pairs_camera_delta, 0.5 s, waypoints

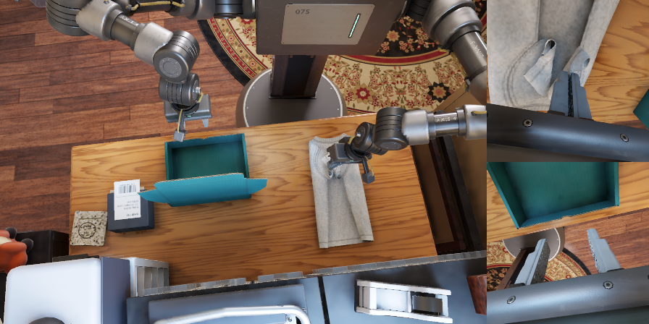R -133 -104 1022, 3 28 96, -99 11 0, 51. L 269 6 1140, -27 31 91, -96 2 -29, 3. Base. Camera 1160, -3 -29 -96

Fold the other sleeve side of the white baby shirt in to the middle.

R: position x=+1 y=+0 z=+0 | L: position x=+15 y=+1 z=+19 rotation rx=-0.1 ry=-3.2 rz=+1.0 grip=-1 | base forward=+0 left=+0 turn_left=+0.0
